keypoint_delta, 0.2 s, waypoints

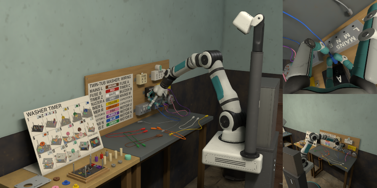R 81 597 2348, -45 83 32, -68 -55 48, 19, tips 0 -17 132, 113 -37 129, 11 14 133, -11 14 133, -109 -35 133. Base. Camera 721, 0 22 97, 100 0 0

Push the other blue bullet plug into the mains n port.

R504489499491491507510507493t500500501i501500499m489500495r513498494l496499496 B500501500
